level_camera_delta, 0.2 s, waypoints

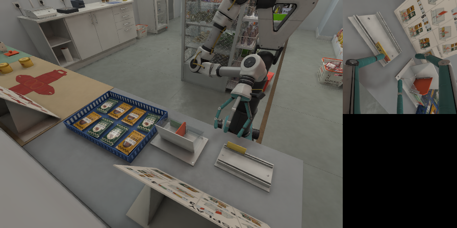R 222 513 451, -38 69 -61, -92 -36 16, 102, tips 0 -58 199, 50 29 200, -49 29 200. Base. Camera 617, -2 68 74, 100 3 0

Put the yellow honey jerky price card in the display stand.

R546496472505500497501t500500500i500500500m500500500 B500500500
